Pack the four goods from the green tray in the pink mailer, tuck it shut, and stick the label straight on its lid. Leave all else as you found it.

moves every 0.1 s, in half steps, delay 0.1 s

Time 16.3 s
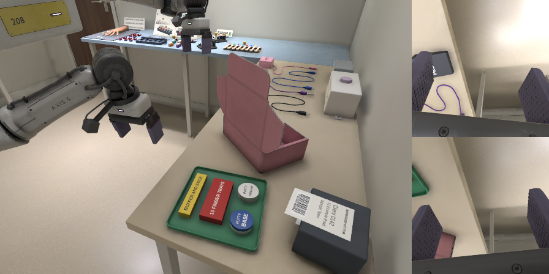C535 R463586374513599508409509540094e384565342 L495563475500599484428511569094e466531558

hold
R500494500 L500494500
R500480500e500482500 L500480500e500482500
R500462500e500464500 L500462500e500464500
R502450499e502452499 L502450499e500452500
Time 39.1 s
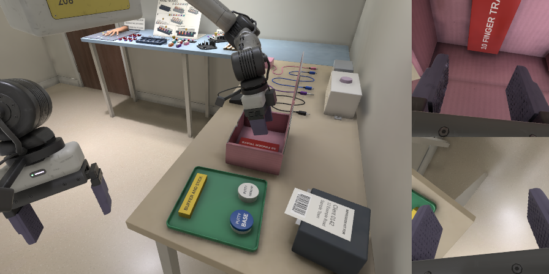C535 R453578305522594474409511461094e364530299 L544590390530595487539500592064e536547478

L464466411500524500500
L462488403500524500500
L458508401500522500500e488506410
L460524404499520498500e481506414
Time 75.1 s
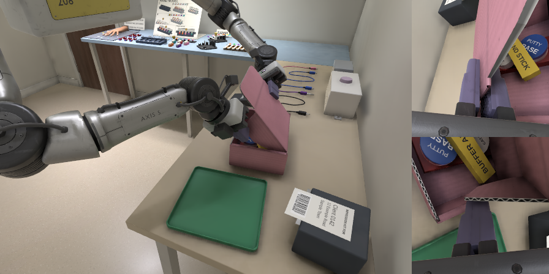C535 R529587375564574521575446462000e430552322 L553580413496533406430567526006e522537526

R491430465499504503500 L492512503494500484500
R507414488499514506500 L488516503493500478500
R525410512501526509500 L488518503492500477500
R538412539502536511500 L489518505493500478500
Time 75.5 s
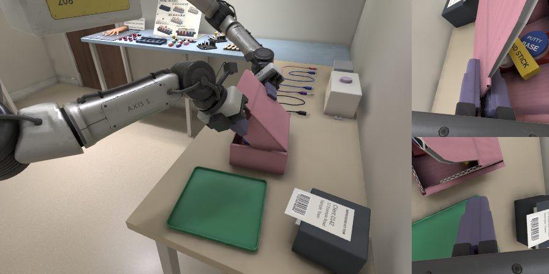C535 R528575367564575517574447459000e430545315 L552581414499530405437574524006e518541527

R542420556502540513500 L493516504492500481500
R536432575503542515500 L495512503495500489500
R525446587504544514500 L499506503
R507470597506548513500
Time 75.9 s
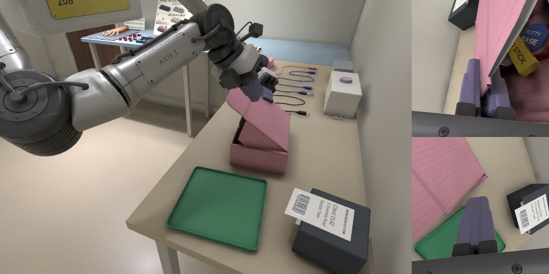C535 R535558378559580502565454439000e447541326 L550584414502525403448583520006e511547527

R487494600507550514500
R473522593508550516500
R466538578509546513500
R472550548506530508500
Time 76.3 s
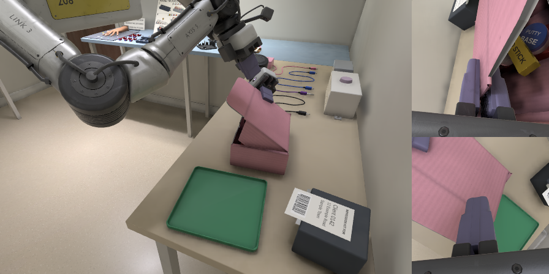C535 R534556397549586487544463418000e459542346 L550584415502525403448583520006e511548527

R480552521
R481548508
R478540507
R477538508e483516492
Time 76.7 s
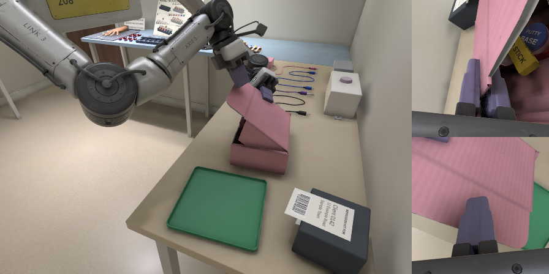C535 R529566404544588483533467412000e457549353 L550584415502525403448583520006e510548527

R478538507
R482542505
R486546504
R494548502
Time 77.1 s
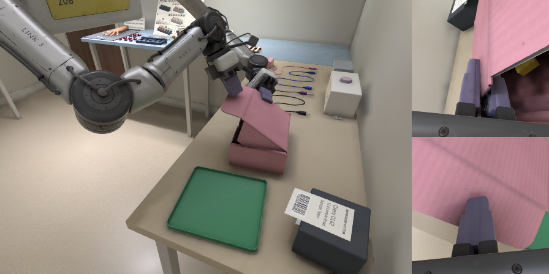C535 R526573406545588483533466412000e454552353 L550585415501525403449584521006e510548527

R500546500
R506546498
R511544495
R519540492
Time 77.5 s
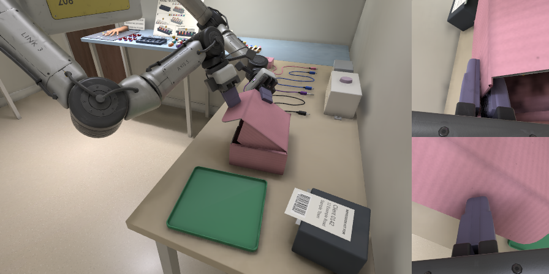C535 R525582406544588483533467412000e451555353 L550585415502525403449584521006e510548527

R522538490
R514528493
hold
hold
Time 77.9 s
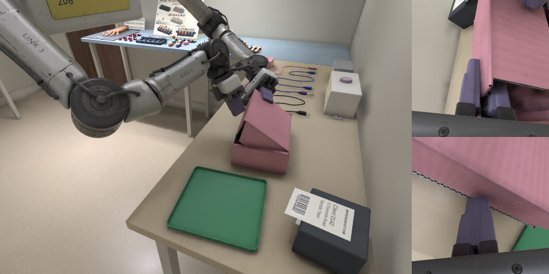C535 R529588405544588483533467412000e451555354 L551585415503525403449583520006e511548527

hold
R509504496500496500500
R514504493500492500500
R511508495 L494502499496502498500e493506500
